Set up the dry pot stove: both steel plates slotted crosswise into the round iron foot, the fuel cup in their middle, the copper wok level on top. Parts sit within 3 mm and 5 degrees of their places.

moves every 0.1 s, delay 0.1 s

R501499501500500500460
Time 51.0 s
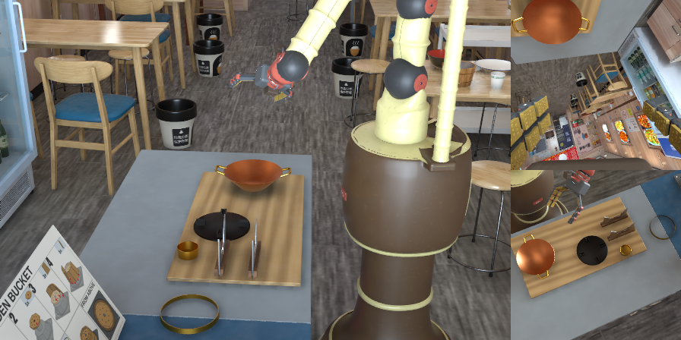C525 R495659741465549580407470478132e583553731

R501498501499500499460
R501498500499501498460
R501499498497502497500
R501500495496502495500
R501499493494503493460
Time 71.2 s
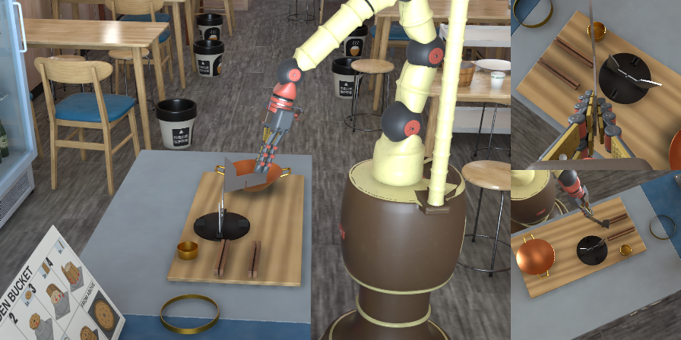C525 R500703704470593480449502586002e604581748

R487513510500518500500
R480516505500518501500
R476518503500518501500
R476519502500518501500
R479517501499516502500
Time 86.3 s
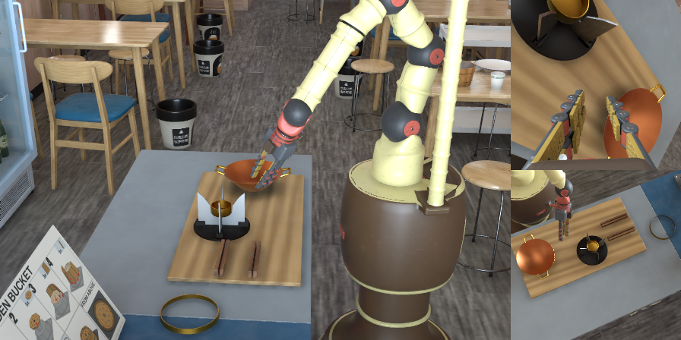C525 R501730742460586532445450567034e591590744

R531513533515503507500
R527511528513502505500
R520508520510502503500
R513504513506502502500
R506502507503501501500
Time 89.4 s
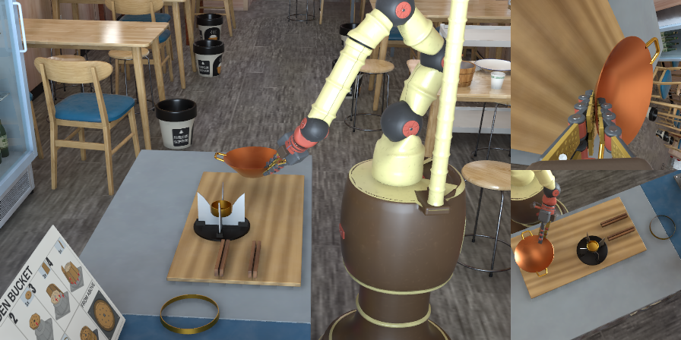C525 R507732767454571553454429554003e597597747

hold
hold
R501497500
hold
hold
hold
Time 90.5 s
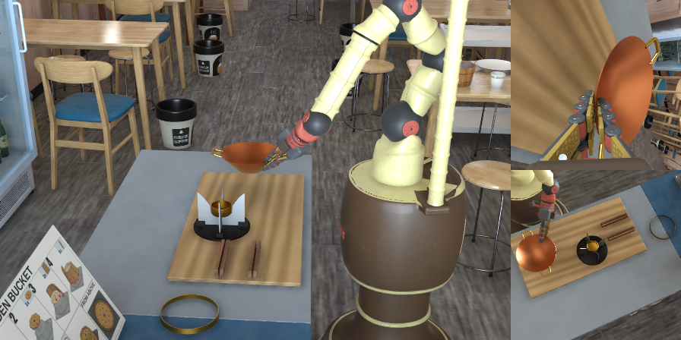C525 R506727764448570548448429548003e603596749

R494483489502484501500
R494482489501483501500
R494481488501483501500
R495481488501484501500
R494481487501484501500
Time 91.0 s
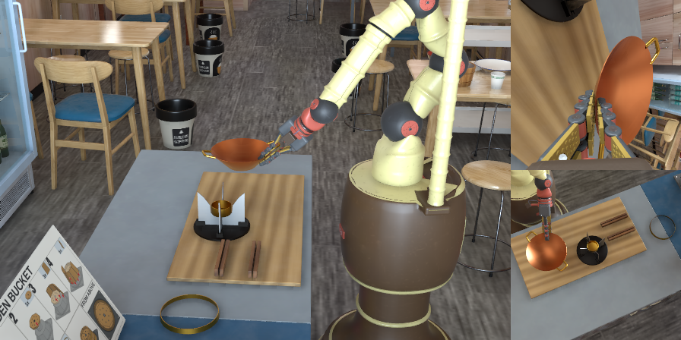C525 R503720758436570531437429529003e614594751

R494482487501483502500
R494482488501483502500
R495483487501483501500
R494485486500483501500
R493488485500483502500
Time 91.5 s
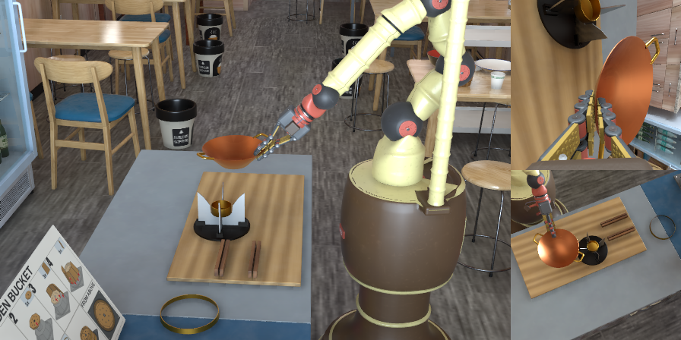C525 R499712751430570509430429506003e624593752

R492491484500484502500
R492494482501484502500
R491496482500483502500
R491496481500483502500
R492496482500483502500
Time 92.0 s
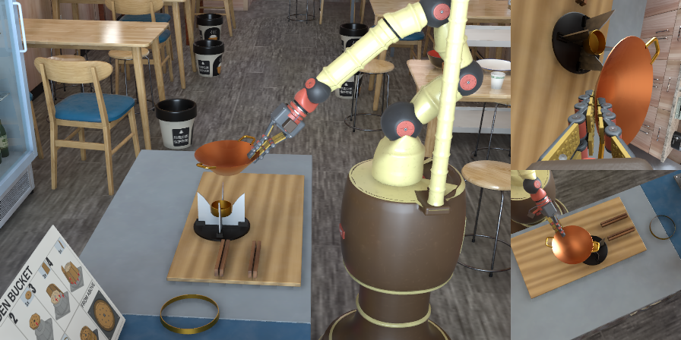C525 R494710741431571486431429482003e627600750

R492496481499483502500
R491496481499483502500
R491497482499484503500
R492499483499484502500
R493500485499486502500
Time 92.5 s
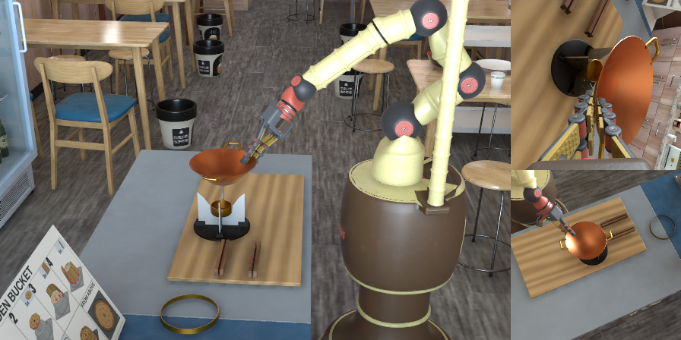C525 R488711730441571462442430459003e618607750

R494501488499488502500
R497502492499492502500
R499500496499495502500
R500498499
Re501510499
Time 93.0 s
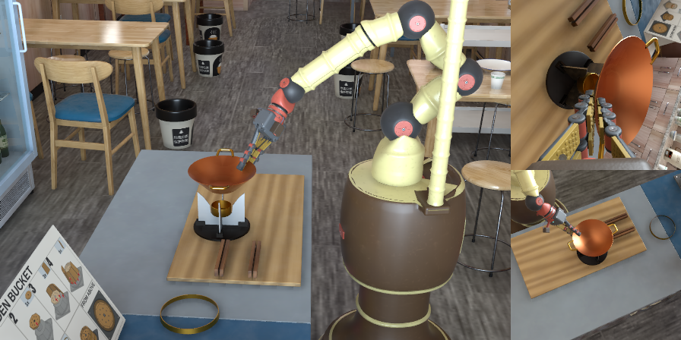C525 R486713726446571454449429450003e612609750

R501497501498500501500
Re501508499
R501497501498500501500e499506500
Re499504500
hold
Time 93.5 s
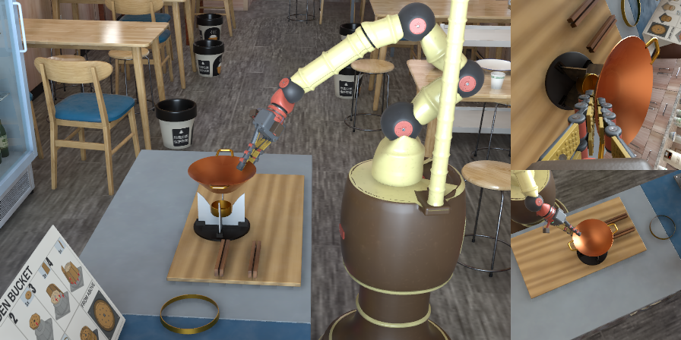C525 R486712726446570453449429451003e613610750

R501498501
R500501501498500501500
R500504501497500501500
R499509501
R499513501498500501500
R499513500
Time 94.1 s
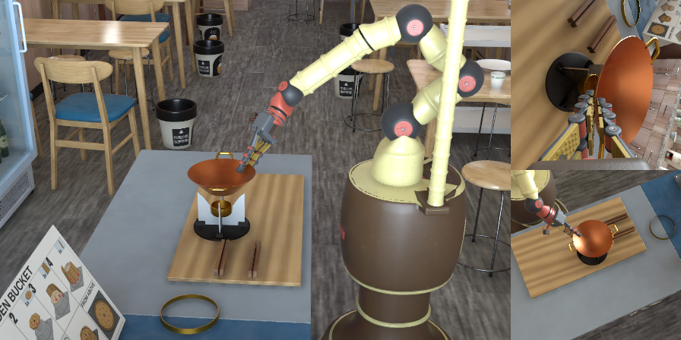C525 R485716726447570452449428452003e611612750

R500511501498500501500
R501507501
R502505501
R501502501499501502500
R501500501
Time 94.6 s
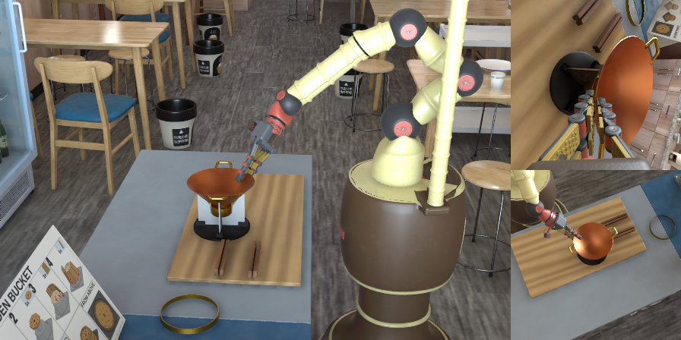C525 R485723725447569451449428453003e607615750

hold
R501497501
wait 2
R501498501500500500512
Re487488501
hold
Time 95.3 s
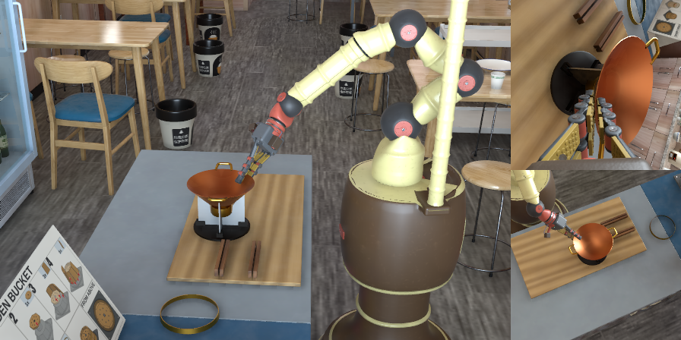C525 R485723726446570452449428453003e606614751

hold
hold
hold
hold
Re492495500
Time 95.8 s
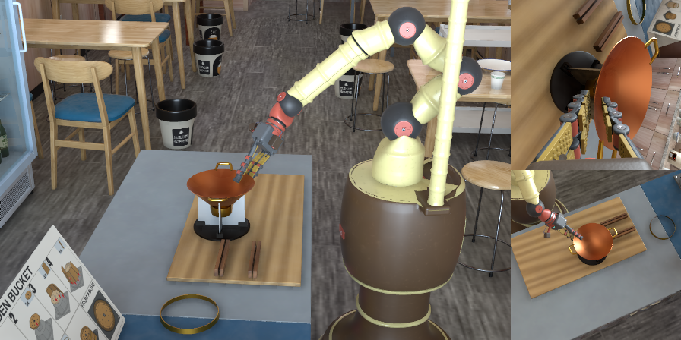C525 R485723726446569452449428453018e606614751

hold
hold
hold
R503495503500500500512
R506491505
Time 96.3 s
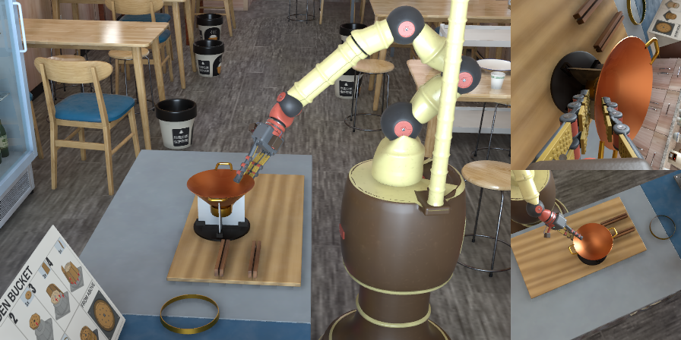C525 R485723726446569452449428453018e606612751

R511486509
R515481513500499500532
R516475516
R518472516
R518468516
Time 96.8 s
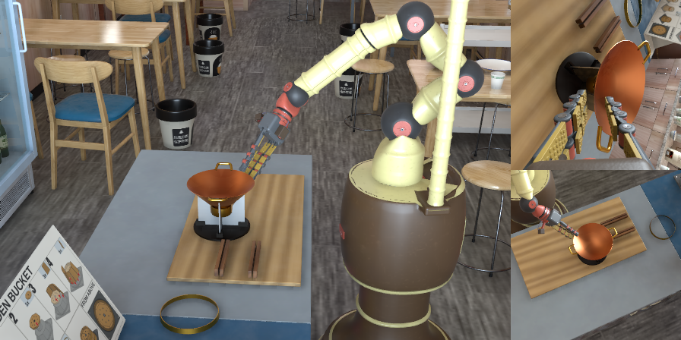C525 R491715731446569451450427453032e613609750

R516468515
R512475512
R508483508
R504491504
hold
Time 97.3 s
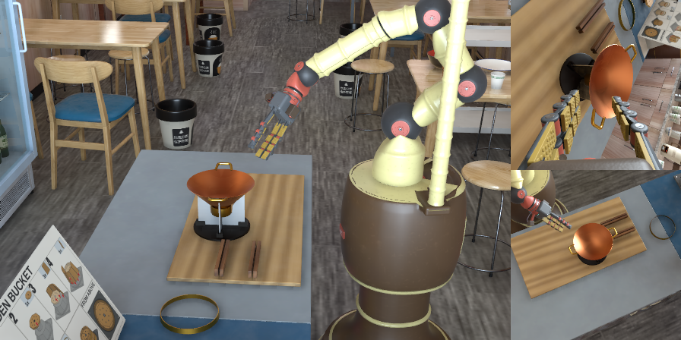C525 R498702737446569451450427453050e623604746

R501499501
hold
hold
hold
hold
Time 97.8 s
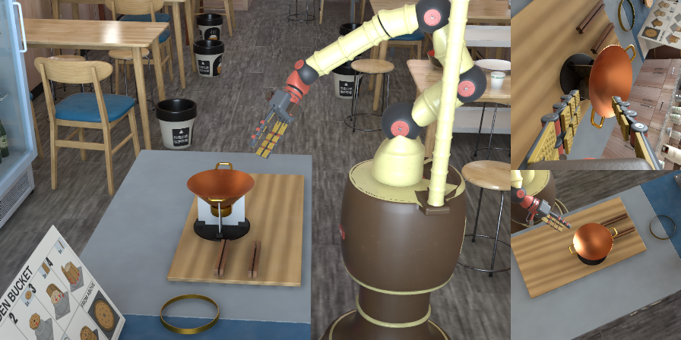C525 R498701738446569451449428453050e624604746

hold
hold
hold
hold
hold
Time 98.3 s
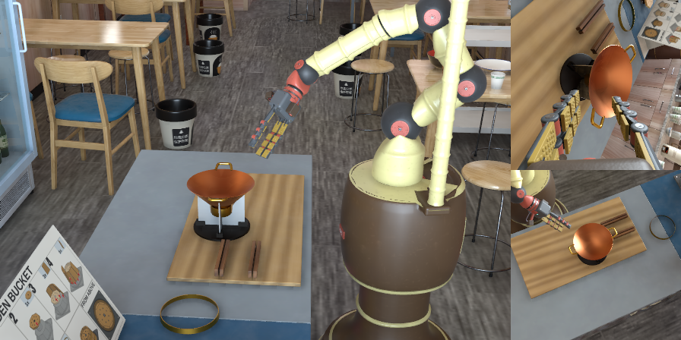C525 R498701738446569451449428453050e624604746

done
